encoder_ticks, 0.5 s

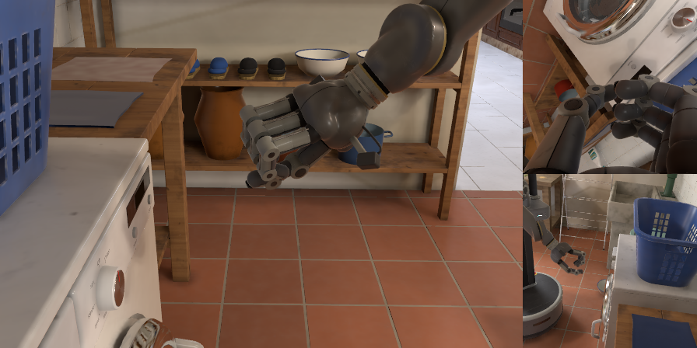R joints 55 57 54 120 -19 -2 -86, 651 67 837, 52 51 -68, 0 80 60, 0, tips 0 0 176, 30 14 132, 0 15 133, -30 14 132. Torso joints 713. Camera 152 557 1146, 65 -64 -40, -70 -71 1
2677,2695,2665,3413,1835,2027,1073,0,0,0,176,30,14,132,0,15,133,-30,14,132,713

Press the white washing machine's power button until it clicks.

2654,2973,2638,3368,1642,1726,1241,0,0,-1,176,30,14,133,0,15,133,-30,14,133,713
